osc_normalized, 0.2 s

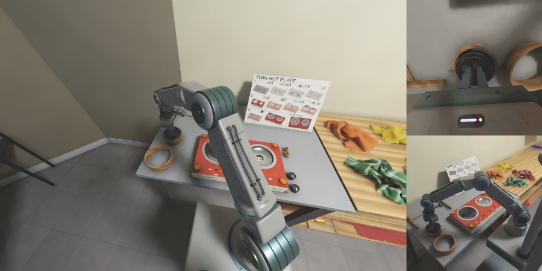R 502 433 68, 0 0 -100, -100 0 0, 12. Base. Camera 1 164 633, 65 11 -75, 17 -99 0

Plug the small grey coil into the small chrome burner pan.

[0.000, 0.002, -0.100, 0.000, 0.000, 0.000, 0.77, 0.000, 0.000, 0.000]
